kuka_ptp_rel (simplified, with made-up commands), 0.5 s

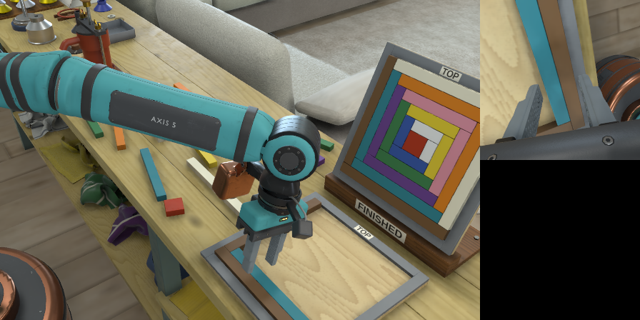R joints 41 23 77 -11 89 -137, 628 -551 68, -25 -3 -97, -96 -11 26, 42. Base. Camera 329 -1047 719, 37 71 -60, 88 -47 -1

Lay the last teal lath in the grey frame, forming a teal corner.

PTP_REL {A1 -4.72, A2 -8.58, A3 11.40, A4 3.69, A5 -4.26, A6 8.16}
